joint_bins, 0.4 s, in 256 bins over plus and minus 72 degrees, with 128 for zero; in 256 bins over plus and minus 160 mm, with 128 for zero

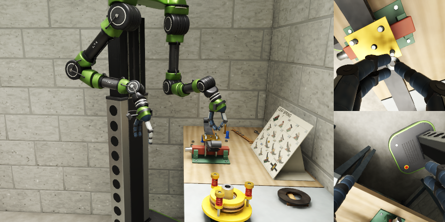R joints -12 -55 137 -26 -51 -136, 193 -234 1017, -1 1 -100, -94 35 1, 103, tips 0 -61 145, 12 59 147, -12 59 147. L joints -26 -11 117 -18 -70 -152, 423 88 1029, 0 -1 -100, 100 2 0, 4, tips 0 16 144, 12 -6 146, -12 -4 146. Torso joints 830. Base. Camera 976 -1180 1435, -55 80 -23, 82 57 1

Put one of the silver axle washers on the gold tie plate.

128 128 128 128 128 128 208 128 128 128 128 128 128 128 128 128 128 127 120 127 137 131 0 128 128 128 128 128 128 128 128 128 128 128 128 128
